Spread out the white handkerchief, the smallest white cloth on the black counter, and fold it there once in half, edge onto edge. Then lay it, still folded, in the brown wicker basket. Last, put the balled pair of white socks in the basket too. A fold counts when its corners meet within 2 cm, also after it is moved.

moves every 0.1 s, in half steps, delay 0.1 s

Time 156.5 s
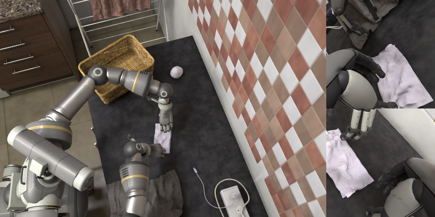C565 R485862362499600499594502533029t513519604i518560606m503560605r490560603l477561592e466808276 L495869400500600500499500600041t513487604i518434605m504434605r489434602l477432592e423811439

R509472461501486497500 L499536491500504500500
R508482474502490499500 L500534496500502500500
R505490485500494500500 L500530500500502500500
R504494491 L500522500
R503496493500498500500 L500520500
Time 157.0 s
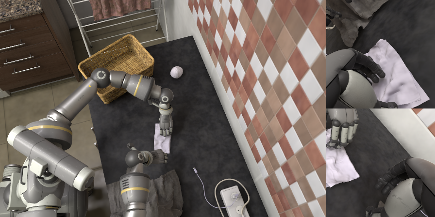C565 R488856354500600500591500542029t513519604i518560606m503560605r490560603l477561592e465805264 L495878399500600500502500600041t513487604i518434605m504434605r489434602l477432592e425814437

R501498494500498500500 L500518500
R501500494500498500500 L500512500
hold
hold
R501502502 Lm500500501
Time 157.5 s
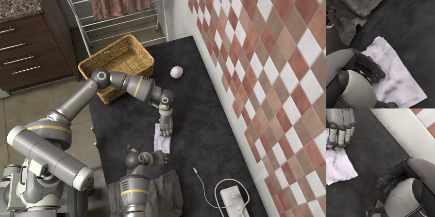C565 R488855352500600500590500543029t513519604i518560606m503560605r490560603l477561592e464805262 L495880399500600500502500600041t513487604i518434605m504434605r489434602l477432592e425815437

R501500502 Li500500501
hold
Lt500496500i500503500m500503500r500503500l500501500
Lt500495500i500505500m500505500r500505500l500503500
Lt500495500i500505500
Lt500495500i500505500m500505500r500505500l500503500
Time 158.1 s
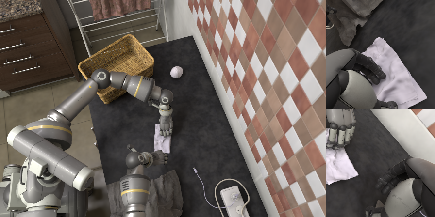C565 R488856353500600500590500543029t513519604i518560606m503560605r490560603l477561592e465805263 L495880399500600500502500600036t513485604i518437605m504438605r489437602l477434592e425815437

Lt500496500i500505500m500505500r500505500l500503500
Lt500496500i500505500m500505500r500505500
Lt500496500i500505500m500505500r500505500l499503500
Lt500496500i500505500m500505500r500505500l499503500
Lt500495500i500505500m500505500r500505500l500503500
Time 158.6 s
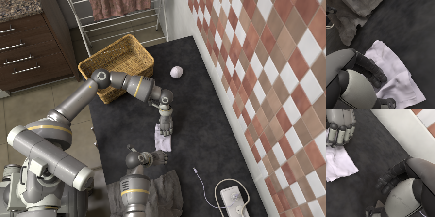C565 R488855353500600500590500543029t513519604i518560606m503560605r490560603l477561592e465805263 L495880399500600500502500600025t512481604i518443605m504445605r489444602l477438592e425815437

Lt500495500i500505500m500505500r500505500l500504500
Lt500495500i500505500m500505500r500505500l500505500
Lt500495500i500505500m500505500r500505500l500505500
Lt500495500i500505500m500505500r500505500l500506500
Lt500495500i500505500m500505500r500505500l500506500
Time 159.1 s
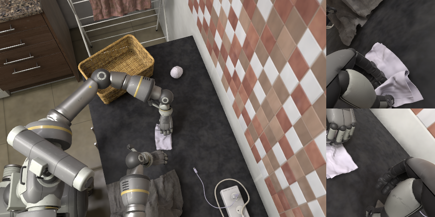C565 R488855353500600500590500543029t513519604i518560606m503560605r490560603l477561592e465805263 L495880399501600500502500600011t512476605i517451605m504452605r489452602l477445592e425815437

Lt501494500i500505500m500505500r500505500l500506500
Lt501494500i500505500m500505500r500505500l500506499
L498510501t501494500i500505499m500505500r500505500l500506499
Lt500494500i500505499m500505500r500505500l500506500
Lt500496499i500501499m500501499l500505500
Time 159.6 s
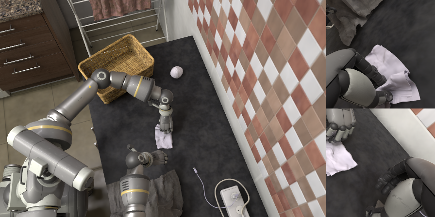C565 R488855353500600500590500543029t513519604i518560606m503560605r490560603l477561592e465805263 L495879399501600500502500600000t512470605i518458605m504459606r489459602l477454591e425815437

Lt501489496i500505498m500503498l500505500
Lt502482493i499509496m500505497
Lt503478491i499512495m500507497
hold
hold
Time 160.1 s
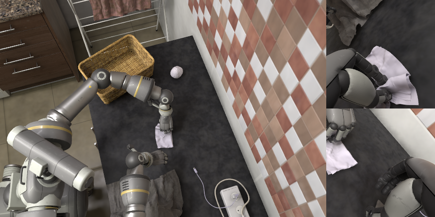C565 R488855353500600500590500543029t513519604i518560606m503560605r490560603l477561592e465805263 L495880399501600500502500600000t512468605i521460605m502460605r489462602l477460592e425815437

Lt502480492i495508496
hold
Li495509496
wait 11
L498502501
L498488501
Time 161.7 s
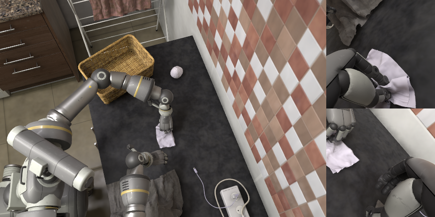C565 R488855353500600500590500543029t513519604i518560606m503560605r490560603l477561592e464805263 L495880399501600500502500600000t512467604i520459605m502461605r489462602l477460592e425815437

L500472500t503480492
L501458497m502506497
L498458497i496511495
L501464497
L501476497
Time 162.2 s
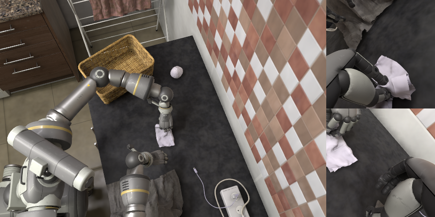C565 R488855353500600500590500543029t513519604i518560606m503560605r490560603l477561592e464804263 L494872398500600500502500600000t512467605i520459605m502460606r489462602l477460592e424812438

L501488497
hold
hold
L499486498500494500500
L499466494500488500500
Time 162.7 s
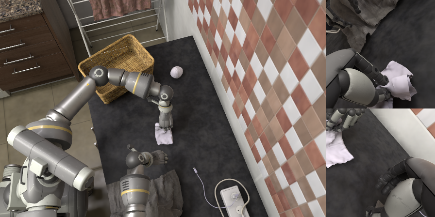C565 R488855353500600500590500543029t513519604i518560606m503560605r490560603l477561592e464804263 L494869398500600500502500600000t512467605i520459605m502460606r489462602l477460592e424810438

L498442492500480500500
L499426491500474500500
L497414495498470501500
L496410500497468499500e466472516
L493406511496466498500
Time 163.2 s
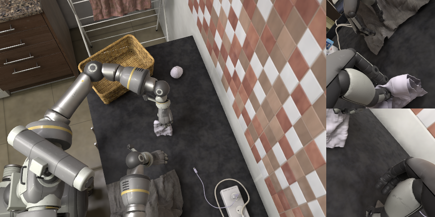C565 R488855353500600500590500543029t513519604i518560606m503560605r490560603l477561592e464804263 L494852396500600500483500598000t512467605i520459605m502460606r489462602l477460592e419803440

L491406520494464499500
L490408522493464497500
L488414526493464497500
L483426534494464499500
L480440540496464500500
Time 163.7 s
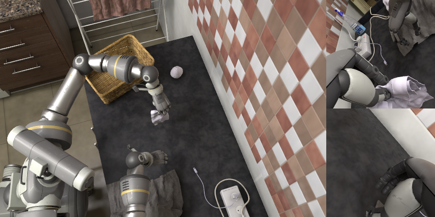C565 R488855353500600500590500543029t513519604i518560606m503560605r490560603l477561592e464805263 L492829400503600496455505589000t512467605i520459605m502460606r489462602l477460592e407796445

L476456550498464501500
L473470556498464501500
L469484564498464501500
L466494570501464502500
L464500571502464503500
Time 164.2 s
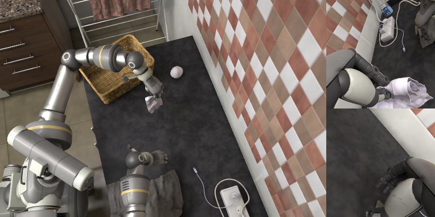C565 R488856353500600500590500543029t513519604i518560606m503560605r490560603l477561592e464805263 L485816415505600494425508566000t512467605i520459605m502460606r489462602l477460592e394796450

L464500571502464503500
L465500573501464502500
L465500573501462502500
L465502573500462504500
L465502573500464504500
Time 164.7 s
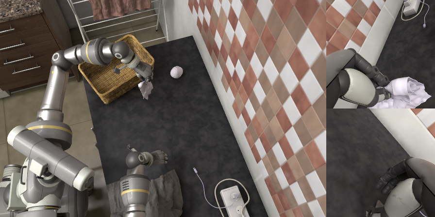C565 R488856353500600500590500543029t513519604i518560606m503560605r490560603l477561592e464805263 L475816435505600497407506536000t512467604i520459605m502460606r489462602l477460592e381803454

L463500574501464502500
L462500572501464502500
L464500571501464502500
L465500573502464503500
L465500573502464503500
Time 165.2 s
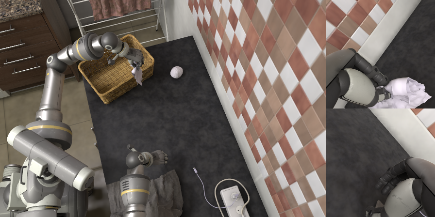C565 R488855353500600500590500543029t513519604i518560606m503560605r490560603l477561592e464805263 L465816454503600498400503503000t512466604i520459605m502460606r489462602l477460592e373811455

L464500571501462502500
L464500571501462502500
L465500573501464502500
L465500573499464503500
L464500571499464503500
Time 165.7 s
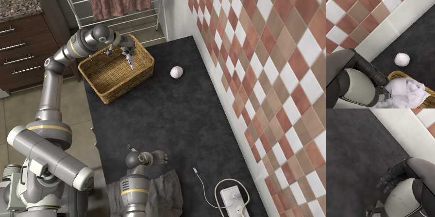C565 R488856353500600500590500543029t513519604i518560606m503560605r490560603l477561592e464805263 L455816474502600499405502469000t512466604i520459605m502460606r489462602l477460592e369816455

L467500565501466502500
L472502557501470502500
L479500543501478502500
L486500530501486502500
L493498516
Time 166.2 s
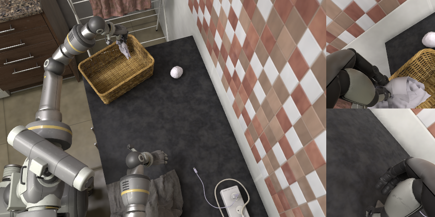C565 R488856353500600500590500543029t513519604i518560606m503560605r490560603l477561592e464805263 L447817491500600499418500443000t512466604i520459605m502460606r489462602l477460592e368817455

hold
L500500500500498500500
hold
hold
hold
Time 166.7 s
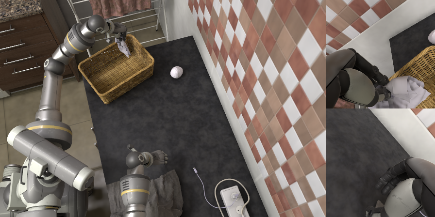C565 R488856353500600500590500543029t513519604i518560606m503560605r490560603l477561592e464805263 L446816493500600500420500440000t512466604i520459605m502460606r489462602l477460592e368817455

hold
L500498500
hold
hold
hold
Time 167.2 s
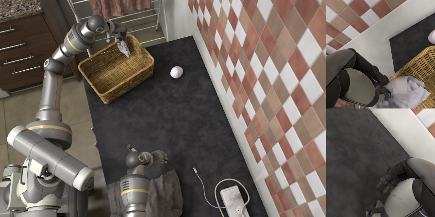C565 R488856353500600500590500543029t513519604i518560606m503560605r490560603l477561592e464805263 L446816493500600500420500440000t512466604i520459605m502460606r489462602l477460592e368817455

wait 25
Re500498500 Le493492500
L502500499
hold
hold
Le496496500
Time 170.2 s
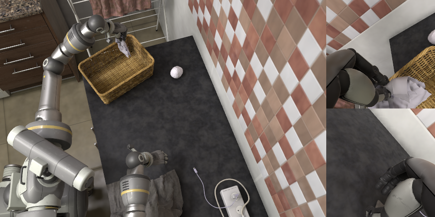C565 R488856353500600500590500543029t513519604i518560606m503560605r490560603l477561592e464804263 L446816493500600500420500440000t512466604i520459605m502460606r489462602l477460592e367816455

hold
Le497498499
Le500502500
Le497502499
L500500500e498500501
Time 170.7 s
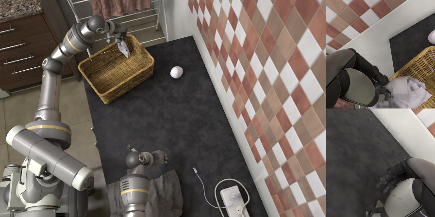C565 R488856353500600500590500543029t513519604i518560606m503560605r490560603l477561592e464804263 L446816493500600500420500440000t512466604i520459605m502460606r489462602l477460592e367815455

Le498500501
Le496500500
Le496500500
Le494498499
Le496500500
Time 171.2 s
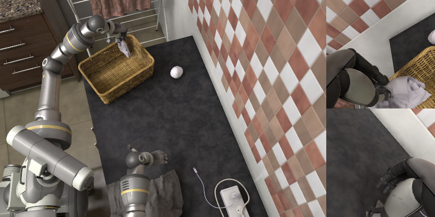C565 R488856353500600500590500543029t513519604i518560606m503560605r490560603l477561592e464804263 L446816493500600500420500440000t512466604i520459605m502460606r489462602l477460592e367815455

Le496500500
L500502500e498500501
Le498500501
Le500500500
Le500500500
Le500500500
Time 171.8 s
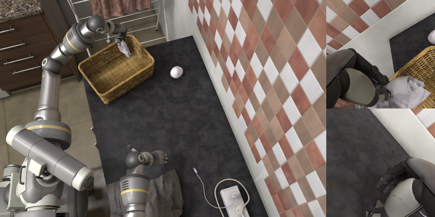C565 R488856353500600500590500543029t513519604i518560606m503560605r490560603l477561592e464804263 L446817493500600500420500440000t512466604i520459605m502460606r489462602l477460592e366815455

Le500500500
hold
hold
hold
hold
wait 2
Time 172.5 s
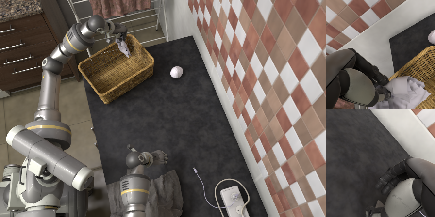C565 R488856353500600500590500543029t513519604i518560606m503560605r490560603l477561592e464804263 L446816493500600500420500440000t512466604i520459605m502460606r489462602l477460592e366815455

L499516503501502497500
L501534506504502495500
L503556512505500492500
L504572514506498491500
L503582517508500490500
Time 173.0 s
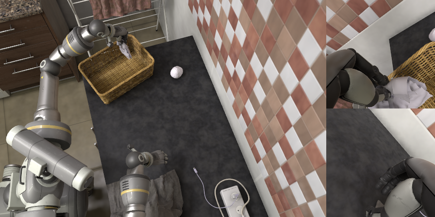C565 R488856353500600500590500543029t513519604i518560606m503560605r490560603l477561592e464804263 L447825494504600502420505440000t512466604i520459605m502460606r489462602l477460592e363818454

L503584517508500490500
L501580513505500490500
L499574506505500492500
L493566500
L488558491498500501500e478506495
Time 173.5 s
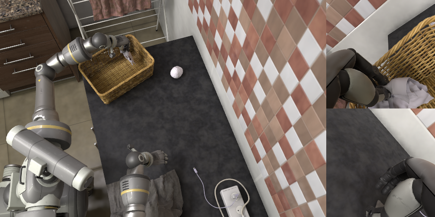C565 R488856353500600500590500543029t513519604i518560606m503560605r490560603l477561592e464804263 L447847498511599508421514441000t512466604i520459605m502460606r489462602l477460592e354826452

L480550486494500506500e477504493
L474544481492500510500
L470540478489500513500
L469538477491500515500
L468538475489500516500
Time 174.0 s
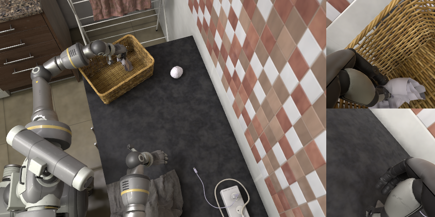C565 R488856353500600500590500543029t513519604i518560606m503560605r490560603l477561592e464804263 L441859493503600502420504440000t512466604i520459605m502460606r489462602l477460592e348829450

L466536476489500516500
L466532476488500515500
L466530476488500515500
L466524476491500512500
L468516475493500511500
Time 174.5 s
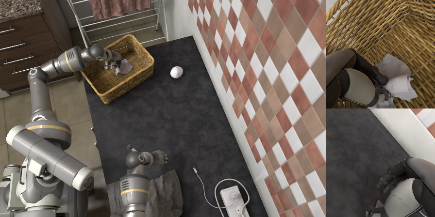C565 R488856353500600500590500543029t513519604i518560606m503560605r490560603l477561592e464804263 L431868486489599492421486441000t512466604i520459605m502460606r489462602l477460592e344830449

L470512478494500509500
L478510483494500506500
L488506491496500505500
L495500496
hold
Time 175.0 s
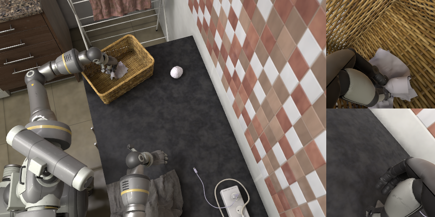C565 R488856353500600500590500543029t513519604i518560606m503560605r490560603l477561592e464804263 L425871481483598487422479442000t512466604i520459605m502460606r489462602l477460592e341832447

L500500500
hold
L501502502
L505508504
L509514506
L512518509
L512518509
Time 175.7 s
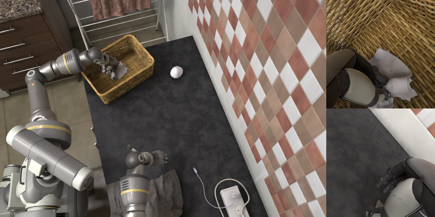C565 R488856353500600500590500543029t513519604i518560606m503560605r490560603l477561592e464804263 L426872482483598487422479442000t512466604i520459605m502460606r489462602l477460592e341831447

L512514509
L510512508
L505508504
hold
L500500500
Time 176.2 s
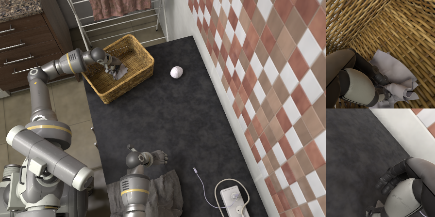C565 R488856353500600500590500543029t513519604i518560606m503560605r490560603l477561592e464804263 L429876484483598487422479442000t512466604i520459605m502460606r489462602l477460592e344831449

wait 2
Lt503482493i496511496r500499500
Lt502492496i497503498m501498499r499492501l498493501
Lt501509500i499489501m501487500r498479502l498484502
Lt501519500i499478501m500478501r499477501l500475500
Lt502521500i500475499m501477499r500480500
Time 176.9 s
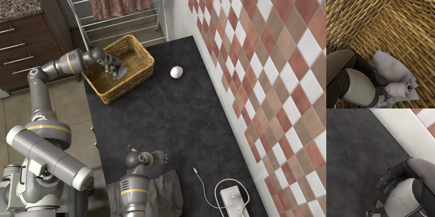C565 R488856353500600500590500543029t513519604i518560606m503560605r490560603l477561592e464804263 L429876484483598487422479442000t511468604i518458605m503456606r488454603l475453593e344831449

Lt500515500i499483498m500486499r502490498
Lt500506500i499489498r501495498l501495499
Li499497500r501498499
Li500498500
hold
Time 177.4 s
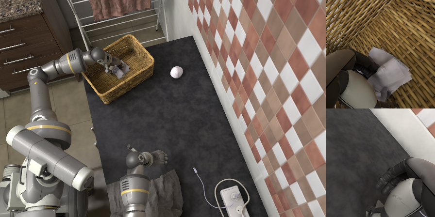C565 R488856353500600500590500543029t513519604i518560606m503560605r490560603l477561592e464804263 L429876484483598487422479442041t513487605i517434605m503435605r489434602l477433592e344831449

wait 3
L500500500
L500498500
hold
L502496499i500501500
L500492500
L500488500
L500482500
L500478500
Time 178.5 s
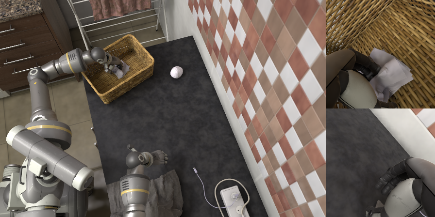C565 R488856353500600500590500543029t513519604i518560606m503560605r490560603l477561592e464804263 L429874484483598487422479442040t513487605i518434605m503434605r490434602l477433592e344831449

L500474500
L500470500e499492503
L502470499e502490503
L500472500
L500480500
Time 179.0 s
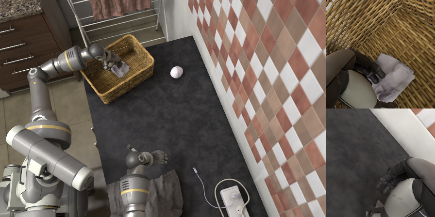C565 R488855353500600500590500543029t513519604i518560606m503560605r490560603l477561592e464804263 L429867484483598487422479442040t513487605i518435605m503434605r490434602l477433592e345829449

L500488500
L500496500
hold
hold
hold
Re500498500 Le496484500
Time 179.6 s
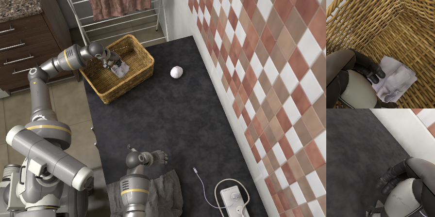C565 R488856353500600500590500543029t513519604i518560606m503560605r490560603l477561592e464804263 L429864484483598487422479442040t513487605i518435605m503434605r490434602l477433592e345829449

Le494472501
Le494470501
Le497468502
Le499470503
Le498472501
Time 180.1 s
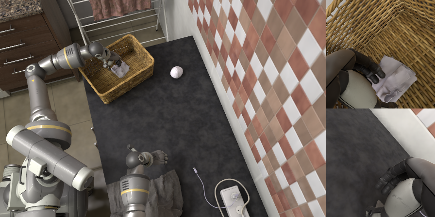C565 R488856353500600500590500543029t513519604i518560606m503560605r490560603l477561592e464804263 L429864484483598487422479442040t513487605i518435605m503434605r490434602l477433592e344823450

Le498472501
Le497472499
L500500500
hold
hold
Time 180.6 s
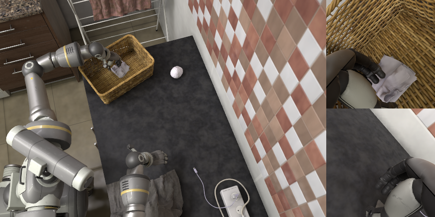C565 R488856353500600500590500543029t513519604i518560606m503560605r490560603l477561592e464804263 L428864484483598487422479442040t513487605i518435605m503434605r490434602l477433592e344816450

hold
L504504502502496496500t500498500i500501500m500502500r500502500l500502500
L509510504506492494500t500495500i500505500m500505500r500505500l500505500
L516514507508488490500t500495500e500512500
L520518509510484489500t500499500i500500501m501500500
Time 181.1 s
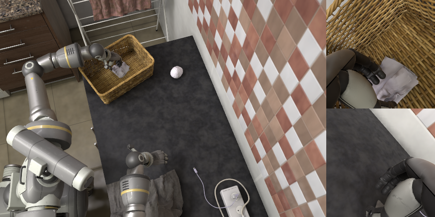C565 R488856353500600500590500543029t513519604i518560606m503560605r490560603l477561592e464804263 L430866485487599489424483438035t513485605i518437605m503438605r490437602l477436592e343816450

L519522507510482489500t500497499i500501500m500501500
L516524507508484490500t500499500m500501500
L510522505507490493500t500497500i500503500m500501500
L505522504504496495500t500498500i500502500
L501522502t499500500i500501500m500501500
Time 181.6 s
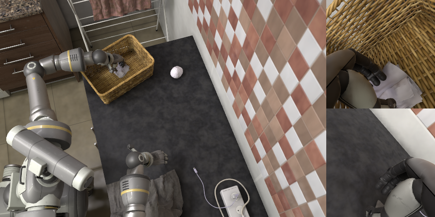C565 R488856353500600500590500543029t513519604i518560606m503560605r490560603l477561592e464804263 L434871487496600496431494428030t513481604i518440605m503439605r490439602l477437592e344818450

L500522500500498500500t500501500
L500522500
L500520500i500499500
L500510500
hold
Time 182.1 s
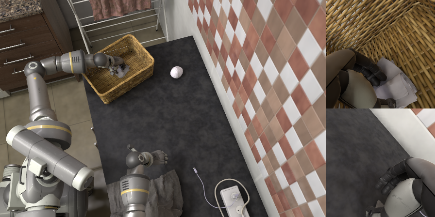C565 R488856353500600500590500543029t513519604i518560606m503560605r490560603l477561592e464804263 L434877487496600496432494427029t513482604i518440605m503440605r490439602l477438592e345818450

L500502500m500499500
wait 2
L500504500502500499500
L500506500503500498500
L500508500
L500508500
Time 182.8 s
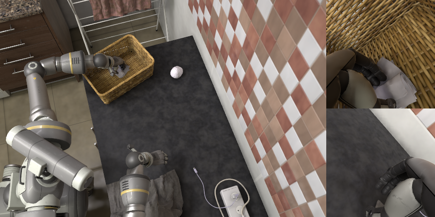C565 R488855353500600500590500543029t513519604i518560606m503560605r490560603l477561592e464804263 L435877487498600497432497427029t513482604i517441605m503440605r490439602l477438592e345818450

Lm500499501
Li500498501
hold
Lt500499500
Lt500501500i501495501m500497501r500499500l500498500
L496508498500500500500t500505500i501491500m500492501r500495500l500495500
L495508496t500510500i501486500m500487501r500492500l500491500
L495510496500500500500t500513500i501483499m500485500r500492500l501494500
L495510496500500500500t500508500i500486499m500486500
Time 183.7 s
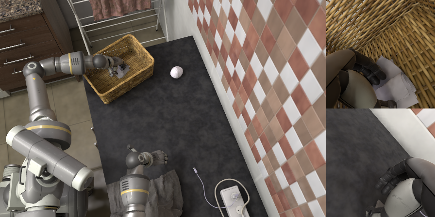C565 R488856352500600500590500543029t513519604i518560606m503560605r490560603l477561592e464804263 L434877486499600498432498427038t512486604i518435605m503436605r490434602l477432592e344819450

L495508496500500500500t500502500i500490499m500489500r500497500l500498500
L495508496500500500500
L495508496500500500500i500501501m500495501
Lt500499500i500507501m500497501
Li500508501m500499502
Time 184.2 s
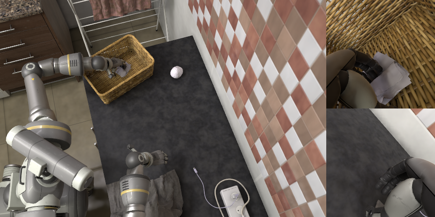C565 R488855353500600500590500543029t513519604i518560606m503560605r490560603l477561592e464804263 L433877485500600500431500427058t512492604i518421604m504424604r489429602l477428592e342819449

L497508499498500501500i500507500m500501502
L497508499i500506500m500502502
Lm500503501
Li500501500m500504501
Li500499500m500505501
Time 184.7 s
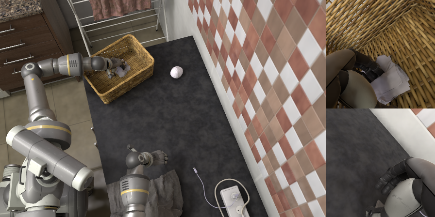C565 R488855353500600500590500543029t513519604i518560606m503560605r490560603l477561592e464804263 L433877485501600500431501427052t512492604i518431605m503425606r489429602l477428592e341819449

L497508499m500505501
L497498499m500506500
L497488499m500506500
L503476501500500500500m500505500
L506470501502500496500m500500499
L506478501504500495500
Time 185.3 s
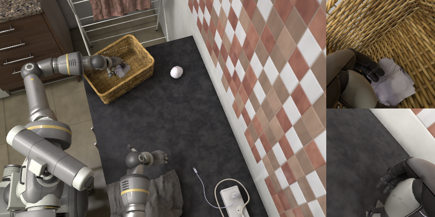C565 R488855353500600500590500543029t513519604i518560606m503560605r490560603l477561592e464804263 L433874485500600500431501427049t512492604i518430605m504431606r489429602l477428592e341819449

L508488502506500494500
L507494503m500499500
hold
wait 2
Lt502487500
Lt501489501
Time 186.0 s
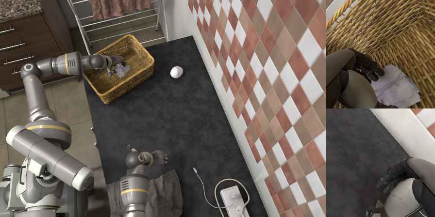C565 R488855353500600500590500543029t513519604i518560606m503560605r490560603l477561592e464804263 L434871486504600503432505427050t512492604i518430605m504430605r489429602l477428592e340819449

Lt501489500
Lt501490500
Lt501489499
Lt501490499
hold
